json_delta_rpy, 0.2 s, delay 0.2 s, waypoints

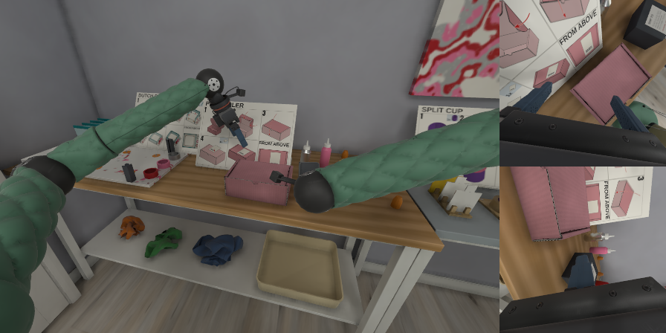R 716 -4 113, 91 8 -41, 41 9 91, 0. L 843 240 179, 23 -36 -90, -83 -55 0, 110. Base. Camera 151 25 447, 85 21 -47, 24 -97 0

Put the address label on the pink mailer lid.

{"right": {"position": {"x": 4.4, "y": -98.9, "z": -7.0}, "rotation": {"roll": 0.6, "pitch": -0.4, "yaw": 8.7}}, "left": {"position": {"x": 0.3, "y": -0.2, "z": -0.2}}, "base": {"forward": 0.0, "left": -0.1, "turn_left": 0.0}}
